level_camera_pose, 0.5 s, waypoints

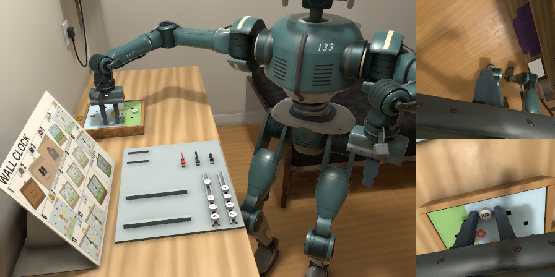R -362 637 1189, 0 100 -1, -99 0 -13, 31. L 352 542 692, 0 100 1, -83 0 55, 0. Base. Camera 690, -1 52 85, 100 3 0
R409659547500600499401500487031 L588635423500600501417500555000 B500500500

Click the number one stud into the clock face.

R416649539
